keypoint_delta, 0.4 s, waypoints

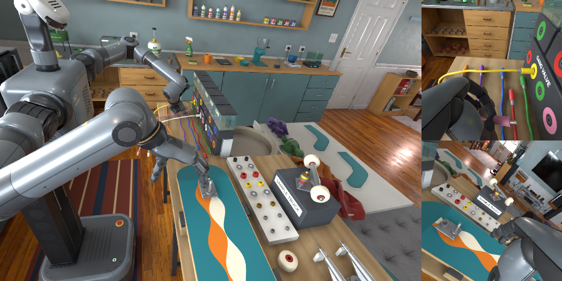R -35 395 406, 0 100 -1, 98 0 21, 96, tips 17 -13 122, 29 106 123, 6 107 125, -18 107 121. L -86 608 1144, 55 82 15, 58 -26 -77, 0, tips 15 -38 107, 24 -53 109, 6 -45 63, -14 -43 56. Base. Camera 1570, 7 56 82, 99 -12 0

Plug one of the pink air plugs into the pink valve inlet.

R500500500500500500500500499t500500500 L509508503502500500502501500t504490495i499511493m500500500r500500500 B500500500
